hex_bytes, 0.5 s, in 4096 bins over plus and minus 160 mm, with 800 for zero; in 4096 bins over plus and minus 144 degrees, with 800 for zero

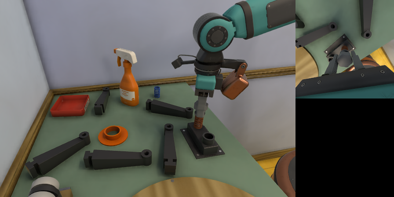R 158 322 488, 0 100 0, 26 0 97, 40. Camera 424, 0 50 86, 100 1 0

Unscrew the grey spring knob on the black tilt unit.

7FF7FA7F57FF7FF89582E
